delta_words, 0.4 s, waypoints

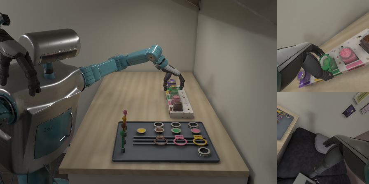R -292 206 591, 0 100 0, 88 0 -48, 96, tips 15 -12 123, 21 106 124, 4 106 125. L 189 478 1317, 1 100 1, -98 1 -20, 71, tips 15 -4 124, 24 -90 125, 7 -90 125. Base. Camera 566, 0 36 93, 100 0 0

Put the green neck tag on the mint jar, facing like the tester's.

R right 0 L left 2 down 17 tipaway 1 cw 2 close 14t500495500i500501500m500504500
